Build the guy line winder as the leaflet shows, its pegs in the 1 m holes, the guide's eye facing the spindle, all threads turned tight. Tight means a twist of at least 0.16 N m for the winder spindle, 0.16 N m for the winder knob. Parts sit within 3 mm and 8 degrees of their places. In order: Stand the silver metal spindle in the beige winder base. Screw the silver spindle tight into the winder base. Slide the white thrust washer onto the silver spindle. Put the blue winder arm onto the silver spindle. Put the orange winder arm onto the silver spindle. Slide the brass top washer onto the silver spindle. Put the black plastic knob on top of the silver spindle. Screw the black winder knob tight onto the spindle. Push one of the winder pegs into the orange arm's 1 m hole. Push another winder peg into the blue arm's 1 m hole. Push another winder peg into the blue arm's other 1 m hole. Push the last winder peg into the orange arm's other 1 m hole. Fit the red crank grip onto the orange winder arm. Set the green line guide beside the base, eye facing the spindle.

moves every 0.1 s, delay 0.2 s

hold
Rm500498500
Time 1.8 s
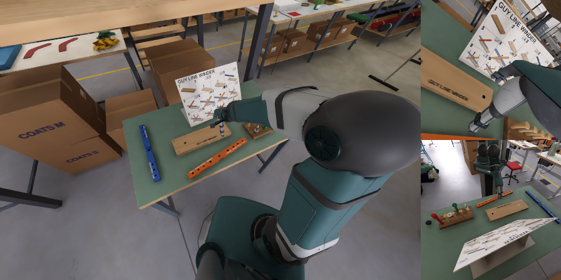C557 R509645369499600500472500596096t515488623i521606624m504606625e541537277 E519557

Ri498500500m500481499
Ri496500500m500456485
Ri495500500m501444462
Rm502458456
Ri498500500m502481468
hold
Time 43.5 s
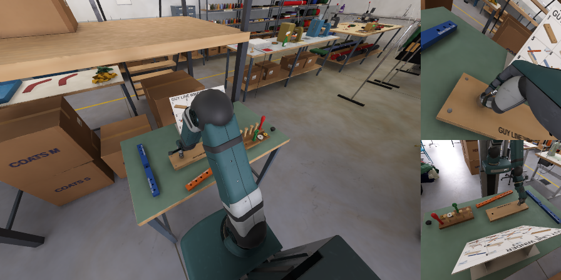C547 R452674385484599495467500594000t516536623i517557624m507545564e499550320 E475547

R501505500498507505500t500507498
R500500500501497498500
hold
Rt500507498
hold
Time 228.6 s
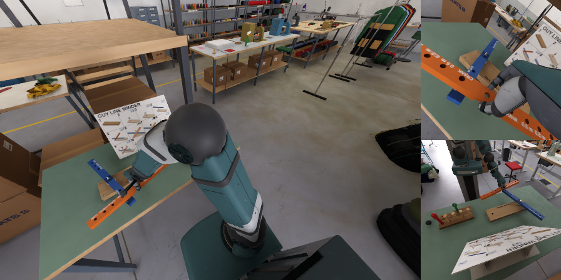C547 R404659328490598486421500561017t515524624i515569625m506545563e490544295 E475547

R451500517500499501500t500509498
R451501517
R451500517500499501500
R453500517
R460504514501499501500
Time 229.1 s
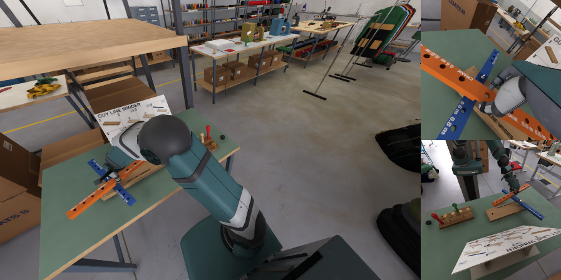C547 R378659337490598486420501560017t515524624i515569625m506545563e474556301 E475547

R470508511
R483511507
R495511503
R500507500
hold
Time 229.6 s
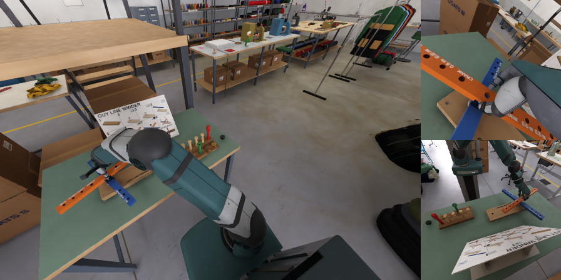C547 R364663342490599486419500559017t515524624i515569625m506545563e464566305 E475547

R501500500
hold
hold
hold
R500500500
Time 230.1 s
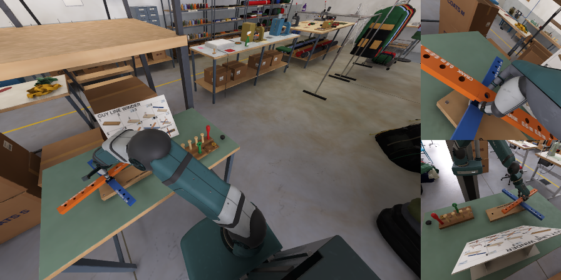C547 R364664342490598486419500559017t515524624i515569625m506545563e464566305 E475547

R501502499500501501500
R501504499
R501504500
R501505500
R500504500
R500504500
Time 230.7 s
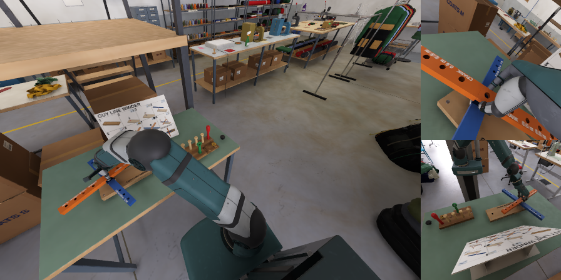C547 R364666342489598486420499560017t515524624i515569625m506545563e463567305 E475547

R500504500500500500500
R501504500
R500504500
R500503500
hold
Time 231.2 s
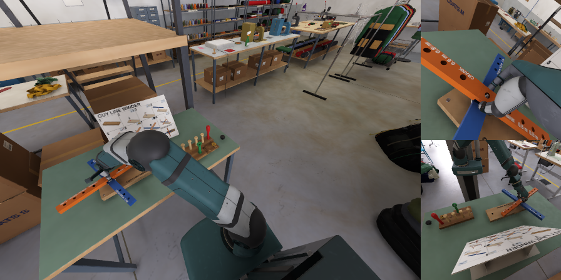C547 R364668342489598486420499560017t515524624i515569625m506545563e463568306 E475547

hold
Rt500504499i501495499
Rt500499500i500499500
Rt500498500i500502500
R501501500t500496500i500504500
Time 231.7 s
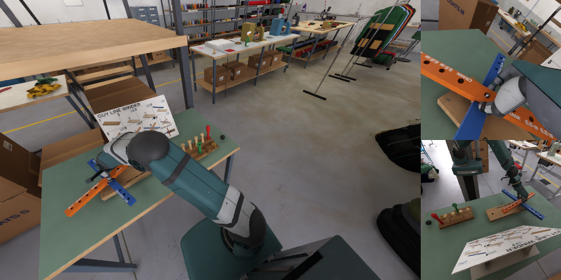C547 R364669342489598486420499560018t515524624i515569625m506545563e462568306 E475547

Rt500494500i500507500m500499503
Rt500492500i500507500m500500506
Rt500493501i500506500m500498507
Rt500494501m500500506
R500500500t501495501m500500505
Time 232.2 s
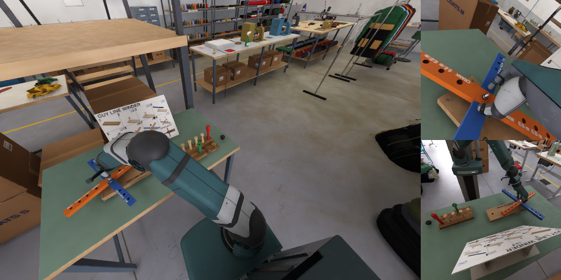C547 R364669342489598486420499560026t515518624i515576625m507544567e462568306 E475547

R500499500
Ri500499500m500500503
R500499500t500503500i500498500
Rt500509499i501494500m500500499
Rt500503499i500499500m499500500
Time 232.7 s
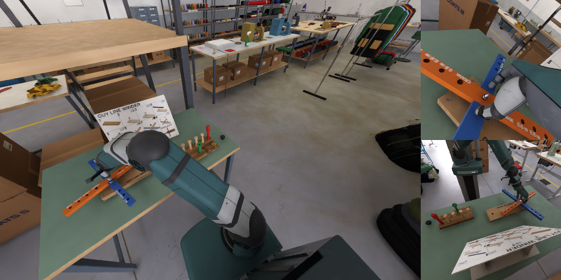C547 R364669342489598486420499560032t516513625i515578625m506543574e463568306 E475547

hold
R500495500t499498500m500500501
R501488501
R507480503500501500500
R517474506499504501500
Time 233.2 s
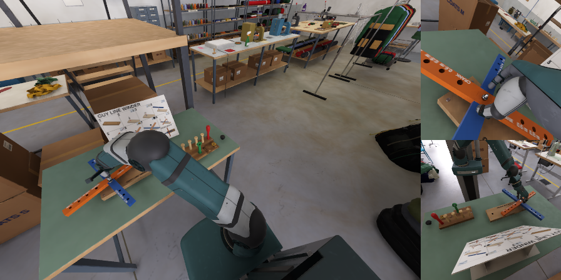C547 R364667342489598486420499560028t515517624i515576625m506543574e464567305 E475547

R530474508498507502500
R543479510498509504500
R550484511498511504500
R552486512497512504500
R552488513497512504500
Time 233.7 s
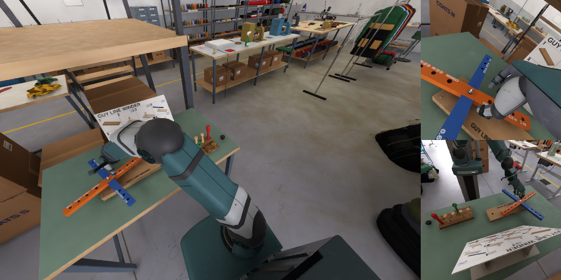C547 R379655346482597485427497569028t515517624i515576625m506544574e478553303 E475547

R553490514497513505500
R554492515497514505500
R554493515498514505500
R554495517498514505500t500501500
R554496518498515505500
